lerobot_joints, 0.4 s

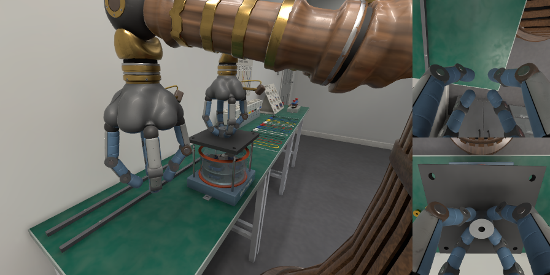R joints -35 -3 0 107 0 -104 -10, 434 4 1010, 0 -1 -100, 71 71 0, 33, tips 0 -26 178, 27 0 178, -1 27 178, -26 0 178. L joints -4 -14 15 116 4 -102 45, 420 333 1004, 0 0 -100, -57 -82 0, 39, tips 0 29 179, 29 0 179, 0 -29 179, -29 0 178. Torso joints 707. Camera 155 545 1205, 51 -79 -34, -84 -55 1
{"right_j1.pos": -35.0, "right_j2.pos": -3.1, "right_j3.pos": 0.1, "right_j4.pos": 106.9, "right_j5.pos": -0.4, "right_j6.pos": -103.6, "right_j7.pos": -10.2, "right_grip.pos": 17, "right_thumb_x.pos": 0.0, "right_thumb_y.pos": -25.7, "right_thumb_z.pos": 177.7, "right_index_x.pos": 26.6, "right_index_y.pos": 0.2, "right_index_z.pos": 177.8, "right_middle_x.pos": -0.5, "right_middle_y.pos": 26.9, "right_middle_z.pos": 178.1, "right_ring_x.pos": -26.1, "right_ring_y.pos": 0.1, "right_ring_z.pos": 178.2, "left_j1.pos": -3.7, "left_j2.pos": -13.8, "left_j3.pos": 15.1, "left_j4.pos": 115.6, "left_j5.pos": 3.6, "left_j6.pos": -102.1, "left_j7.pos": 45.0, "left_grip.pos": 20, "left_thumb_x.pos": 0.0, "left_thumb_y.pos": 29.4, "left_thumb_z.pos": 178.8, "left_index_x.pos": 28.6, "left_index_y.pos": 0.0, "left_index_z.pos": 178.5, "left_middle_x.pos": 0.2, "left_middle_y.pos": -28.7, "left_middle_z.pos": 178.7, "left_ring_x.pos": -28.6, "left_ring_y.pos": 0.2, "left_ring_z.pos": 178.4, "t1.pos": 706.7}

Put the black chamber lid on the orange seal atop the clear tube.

{"right_j1.pos": -35.0, "right_j2.pos": -3.3, "right_j3.pos": 0.0, "right_j4.pos": 106.7, "right_j5.pos": -0.2, "right_j6.pos": -103.4, "right_j7.pos": -10.2, "right_grip.pos": 9, "right_thumb_x.pos": 0.0, "right_thumb_y.pos": -2.3, "right_thumb_z.pos": 163.1, "right_index_x.pos": -7.4, "right_index_y.pos": -0.8, "right_index_z.pos": 155.8, "right_middle_x.pos": 0.0, "right_middle_y.pos": -8.1, "right_middle_z.pos": 155.1, "right_ring_x.pos": 8.8, "right_ring_y.pos": -0.7, "right_ring_z.pos": 155.3, "left_j1.pos": -3.7, "left_j2.pos": -13.9, "left_j3.pos": 15.1, "left_j4.pos": 115.7, "left_j5.pos": 3.6, "left_j6.pos": -102.1, "left_j7.pos": 45.1, "left_grip.pos": 20, "left_thumb_x.pos": 0.0, "left_thumb_y.pos": 29.7, "left_thumb_z.pos": 178.3, "left_index_x.pos": 28.4, "left_index_y.pos": 0.0, "left_index_z.pos": 178.4, "left_middle_x.pos": 0.2, "left_middle_y.pos": -28.4, "left_middle_z.pos": 178.6, "left_ring_x.pos": -29.0, "left_ring_y.pos": 0.2, "left_ring_z.pos": 178.6, "t1.pos": 707.0}
